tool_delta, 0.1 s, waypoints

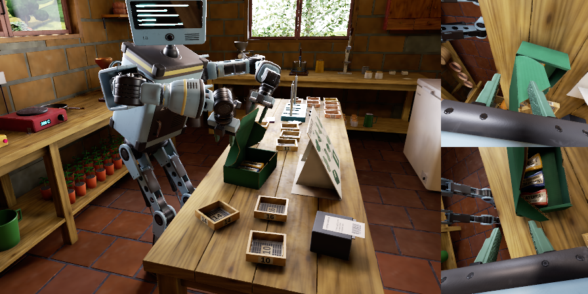R 9 432 1165, 2 87 50, 91 19 -38, 50. L 158 432 1462, -38 87 -32, 85 19 -50, 50. Base. Camera 1406, -1 37 93, 100 2 0

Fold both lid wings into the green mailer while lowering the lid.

R479492530496528508500 L521491529496472492500 B500499500
